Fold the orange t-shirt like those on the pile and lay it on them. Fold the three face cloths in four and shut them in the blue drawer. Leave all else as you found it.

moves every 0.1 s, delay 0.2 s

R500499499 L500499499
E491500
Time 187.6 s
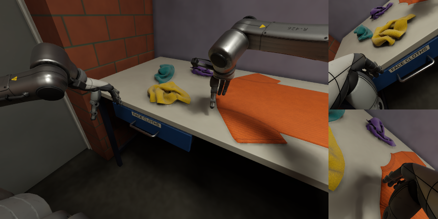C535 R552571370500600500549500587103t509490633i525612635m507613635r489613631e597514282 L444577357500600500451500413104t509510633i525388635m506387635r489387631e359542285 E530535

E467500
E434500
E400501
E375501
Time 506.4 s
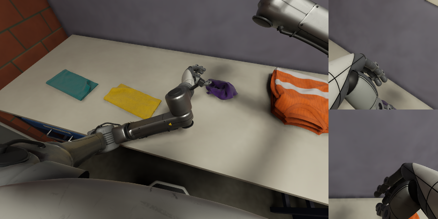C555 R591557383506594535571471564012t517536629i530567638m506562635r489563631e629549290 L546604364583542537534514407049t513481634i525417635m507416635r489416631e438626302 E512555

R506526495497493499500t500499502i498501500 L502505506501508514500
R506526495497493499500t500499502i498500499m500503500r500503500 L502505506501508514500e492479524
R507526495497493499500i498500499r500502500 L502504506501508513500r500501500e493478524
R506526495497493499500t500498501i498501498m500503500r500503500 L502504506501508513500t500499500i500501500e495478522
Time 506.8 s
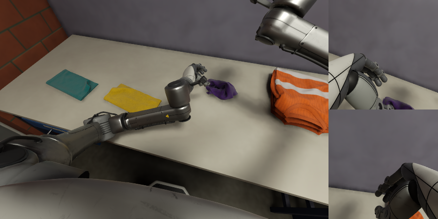C555 R594569381504595530564474573018t516533632i528569638m506566635r489567631e633555284 L548607367577558528519521404048t513482634i525417635m507417635r489416631e435619311 E512555

R506525494497494499500t500500501i498501499r500501500 L502505505501508513500e497478521
R506525494497494499500t500498501i499503499m500503500r500503500 L502505505502508513500e498478520
R506526495497493500500t500499501r500501500 L502505505502508514500e500478520
R507526495496493499500t500497501i499503499m500504500r500504500 L503505506501508514500e502477519
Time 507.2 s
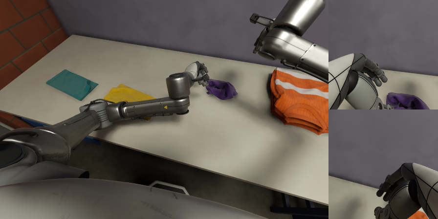C555 R597580379503596526556477580021t515532633i526569637m506569635r488569631e637559278 L549610369567571521503526403047t513481634i525418635m507417635r489417631e433610320 E512555

R507526495496493499500t500500501i499500499m500501500r500501500 L503505506501507513500e503477518
R506526495497493499500t500497500i500503499m500503500r500504500 L503505506501507513500
R506525495497494499500t500500499i500501500m500500499r501500500 L502505505501508513500r500501500
R506525495497494499500t499497500i500504500m500503500r500503500 L502505505501508513500t500497500i500501500m500501500
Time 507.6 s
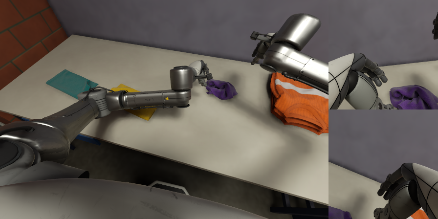C555 R601594377502598520545481587027t515529634i525572635m507572635r488573631e640563273 L550614372552584515485526405047t513481634i525418635m507417635r489417631e434600327 E512555

R505526495497493499500t500499500i500501500m500501500r500501500e504505491 L503505505502508514500t500500501i500500501m499500500
R506526495497493499500t499496500i500504500m500504500r500504500 L504505505502508513500t500501500r500499500
R507525495497493499500t500499500i500501500m500501500r500501500 L503505505501508513500t500501500i500501500m500501500r500501500
R506526495497493499500t499496500i500503500m500504500r500503500 L503505505501507513500r500501500
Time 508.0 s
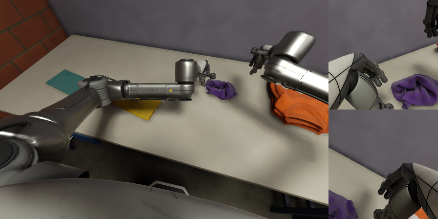C555 R603604375502599516537484591031t515527634i525575635m507574635r489575631e642565268 L551617375538592513471525408046t513480634i525418636m506418635r489418631e437591333 E512555

R505526495497494499500t500499500i500501500m500501500r500501500 L503505505502507513500r500501500
R506526495497494499500t499496500i500504500m500504500r500504500 L503506505502508513500e514478510
R506525495497493499500t500499500i500501500m500501500r500501500 L503506505501508513500t500499500
R505522495498494499500t499496500i500503500m500504500r500504500 L503504504501506511500
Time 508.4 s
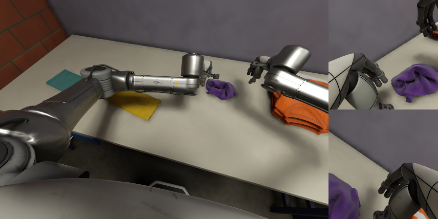C555 R606616373502599511528489595037t514524634i525577635m507577635r489578631e643568265 L552621377520597511456519412045t513481634i525419635m506419635r489418631e442583337 E512555

R503516496498496500500i500502500 L502503502501505509500
R501508498499498500500 L500501501501503505500
Ri500501500
R498499499 L498499499500500500500
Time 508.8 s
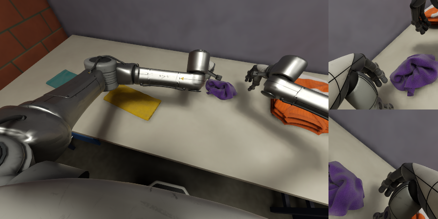C555 R608624372502600508521491597044t514521634i525581635m507581635r489582631e643570263 L553623379508599512447514416045t514480634i525419635m506419635r489418631e446578339 E512555

hold
hold
hold
L500499499
hold
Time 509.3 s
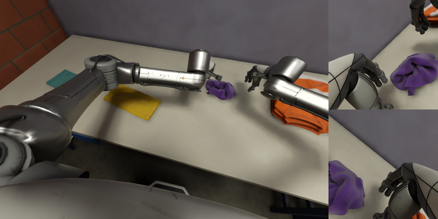C555 R608624372502600509521491597044t514520634i525581635m507581635r489582631e643571263 L553623379508599512447514416045t514480634i525419635m506419635r489418631e446578339 E512555

hold
R498500499502498500500 L499499499
R496501498504497500500
R494503497506496500500
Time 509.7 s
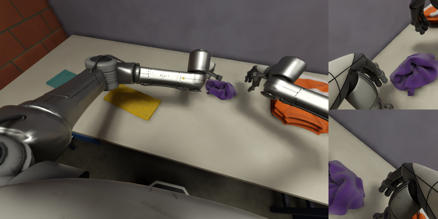C555 R608624372502600510520490597044t514520634i525581635m507581635r489582631e643571262 L553623379508599512447514416045t514480634i525419635m506419635r489418631e447578339 E512555

R493504497508494499500
R493505498509493499500
R493506498509494500500t500499500i500501500m500501500r500501500
R493507497509494500500
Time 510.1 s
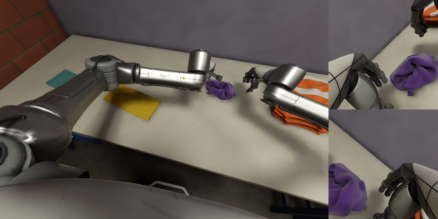C555 R605626372501598522511478597044t514520634i525581635m507581635r489582631e644575258 L553623379508599512447514416045t514480634i525419635m506419635r489418631e447578339 E512555

R494507498509494500500
R494507498509494500500
R495507498510494500500
R496508498510494500500
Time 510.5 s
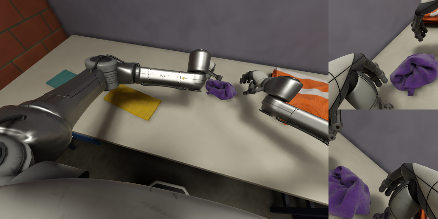C555 R603629372499594535503465594046t514520634i525582635m507582635r489583631e643582252 L553623379508599512447514416045t514480634i525419635m506419635r489418631e447578339 E512555

R495508499509493500500
R496508499509493500500e493521490
R496508499509494500500t500499500i500501500e491523489
R497508499509495500500e488526489
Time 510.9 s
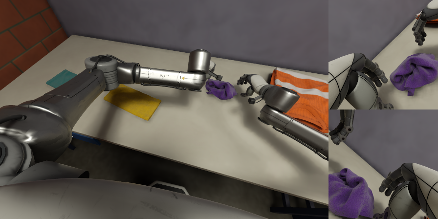C555 R601633372495588547493453588046t513520634i525582635m507582635r489583631e641591247 L553622379508599512447514416045t514480634i525419635m506419635r489418631e447578339 E512555

R498508499508495500500e487525490
R498509499e489519495
R497509500e492512501
R498509502e493509504
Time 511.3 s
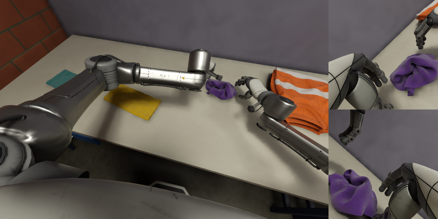C555 R601637372493584553489446583047t513519634i525583635m507582635r489583631e637600242 L553623379508599512447514416045t514480634i525419635m506419635r489418631e446578340 E512555

R498509503e492509505
R498509504e492509505
R499509504e492508505
R499507503e494507505
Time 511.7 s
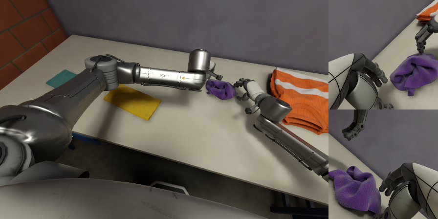C555 R600641374493584553489446583047t513519634i525583635m507582635r489583631e634604243 L553623379508599512447514416045t514480634i525419635m506419635r489418631e447578339 E512555

R499505502e495505504
Re497503503
hold
R500499499
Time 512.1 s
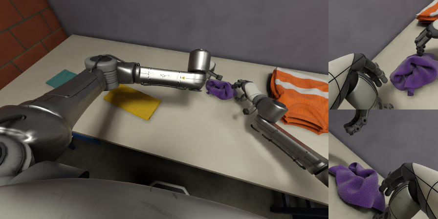C555 R600643375493584554489446583047t513519634i525583635m507582635r489583631e632606244 L553622379508599512447514416045t514480634i525419635m506419635r489418631e447578339 E512555

hold
R499499500t500502500i500498500m500499500r500498500
R498499502t500504500r500496500
R497500503t501510499i499495500m500497500r500495500
R497501504t500502500i500498500r500498500
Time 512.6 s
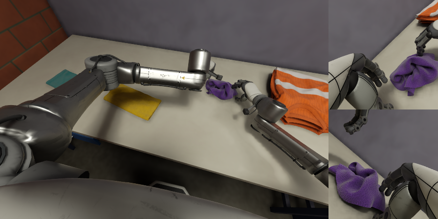C555 R600643375493584554489446583046t513520634i525582635m507582635r489582631e632606244 L553622379508599512447514416045t514480634i525419635m506419635r489418631e447578339 E512555

R497501504t500506499i500496499r500497500
R498500504t501513497i500491498m500495499r500496500
R498500504t502523494i499487497m500493498
R498500504t502528490i499484496m500490497r500496500
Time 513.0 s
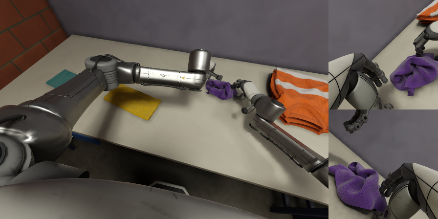C555 R600644378493584554489446583031t515529633i525575634m507578635r489576631e631606246 L553622379508599512447514416045t514480634i525419635m506419635r489418631e447578339 E512555

R498500503t501521492i499486497m500491498r500496500
R498499502t500512496r500495500
R499499502t499506499i499492499m500497501r500495500
Rt498501501i499494499r500495500
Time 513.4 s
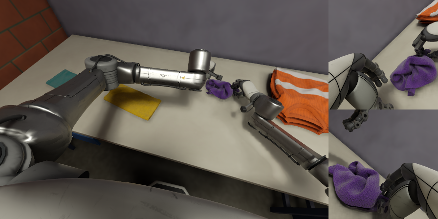C555 R599644379493584554489446583005t518547629i525567634m507568633r489571631e630607248 L553622379508599512447514416045t514480634i525419635m506419635r489418631e447578339 E512555

Rt498498502i499496500r500496500
Rt498497502i500497500m500499501r500496500
Rt498496502i500498500
Rt499496502i500499500r500497500
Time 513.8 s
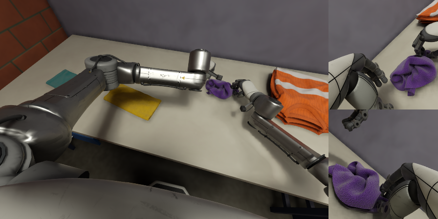C555 R599644380493584554489446583009t517542632i524566635m507567635r489564631e630607248 L553622379508599512447514416045t514480634i525419635m506419635r489418631e447578339 E512555

Rt499497501
Rt499498501r500498500
Rt499498500
hold
Ri501500500r500501500
Rt500499501i501501501r500502500
R499498500t500500501i500498501m500497501
Rt501509498i499495499m500498500r500499500
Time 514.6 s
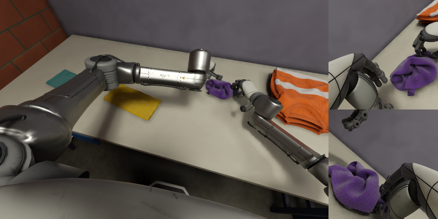C555 R599644380493584554489446583013t516537633i525566635m507567635r489562631e630607248 L553622379508599512447514416045t514480634i525419635m506419635r489418631e447578339 E512555

R499498500t502523491i498487495m500493497r500497500
R499499501t504533485i497481492m499490495r500496500
Rt503528487i498483493
R499498500t503526487
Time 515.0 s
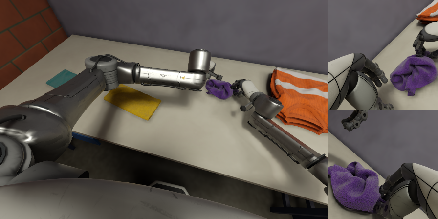C555 R599644380493584554489446583004t518543632i524563635m507563634r489562631e630606249 L553622379508599512447514416045t514480634i525419635m506419635r489418631e447578339 E512555

R499498500t503526487
Rt503526487i497482493
R499499501t503526487m500492497r500499500
R499498501t503526487
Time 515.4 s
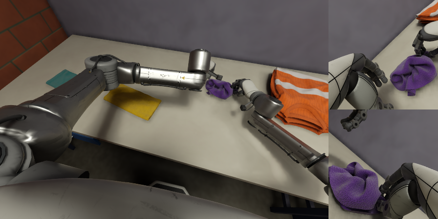C555 R599644381493584554489446583002t518545632i525563635m506563634r489560631e630606249 L553622379508599512447514416045t514480634i525419635m506419635r489418631e447578339 E512555

Rt503526487
Rt503527487m500492497r500499500
Rt503527487i497481492
Rt503527487
Rt503527487m500491497
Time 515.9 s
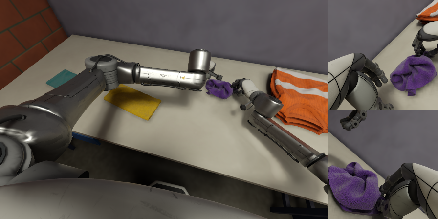C555 R599644381493584554489446583002t518545632i524563635m506562634r489558631e630606249 L553622379508599512447514416045t514480634i525419635m506419635r489418631e447578339 E512555

R499496499t503527487
R500492498501501500500t503527486
R500488497501502500500t503528486r500499500
R500485496500502500500t503528486m499491496
R500482497500502500500t503528486
R501482497500502499500t503528486e509487503
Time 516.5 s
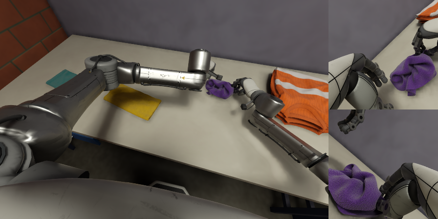C555 R600639380494584554491445583001t518545633i524563635m507562635r489557632e631604248 L553622379508599512447514416045t514480634i525419635m506419635r489418631e447578339 E512555

R501483497500503499500t503528486
R500482497t503528486
R500482496500502500500t503528486
R500483496500502500500t503528486
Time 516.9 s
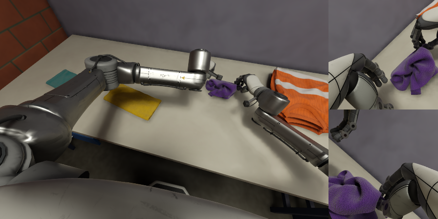C555 R601632379496584554493445583001t518545632i524563635m506562635r489557631e635600248 L553622379508599512447514416045t514480634i525419635m506419635r489418631e447577339 E512555

R500486497500502500500t503528486
R500489498t503528486
R499493498500501500500t503528486
R499497499t503528486
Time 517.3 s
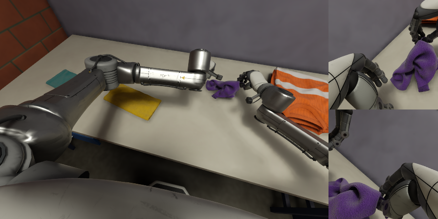C555 R601627378497584555495445584001t518545632i524563635m506562635r489557631e637596248 L553622379508599512447514416045t514480634i525419635m506419635r489418631e447577340 E512555

Rt503528486
Rt503528486
Rt503528486
R499498499t503528486
R498493499t503528486 L498498499499499498500
R498486498500501500500t503528486 L497496500498498495500
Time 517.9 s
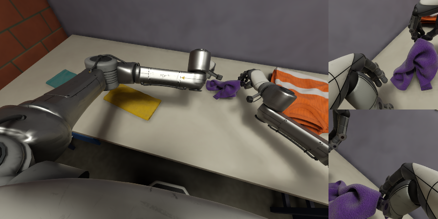C555 R601626378497584554496445584001t518545632i524563635m506562635r489557631e637596248 L553622379508599512447514416045t514480634i525419635m506419635r489418631e447577339 E512555

R497478498499502500500t503528486 L495494500497497491500
R496471498499502500500t503528486 L493493500496497488500
R495467498499502500500t503528486e509476509 L493493500495496486500
R495466498t503528486e509475509 L494493501494496486500t500501500i500499500m500499500r500499500
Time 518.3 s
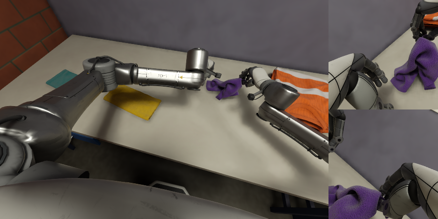C555 R601618378498584554498446584001t518545632i524563635m506562635r489557631e640591249 L552620379519598508452516414045t514480634i525419635m507419635r489418631e442581338 E512555

R495467497500502500500t503528486e508477508 L494493501494496486500
R495468497499502500500t503528486e506480508 L494493500495496486500
R496467498499502500500t503528486e505479509 L494492500495495486500
R496466498499502500500t503528486 L494493500495495486500
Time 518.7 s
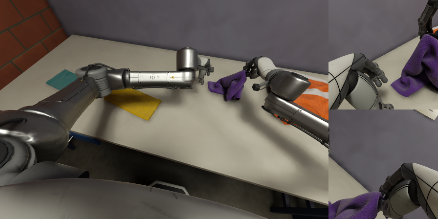C555 R599605377500585553500447585001t518545632i524563635m506562635r489557631e644581252 L551618379538592501461517410046t513481634i525418635m507418635r489418631e435587335 E512555

R495467497499502500500t503528486 L494494500495496486500
R495466497499502499500t503528486 L494494501495496486500e489515490
R495466497500502499500t503528486 L494493501495496486500
R496467498500502500500t503528486 L494494500495496486500i500499500m500499500r500499500
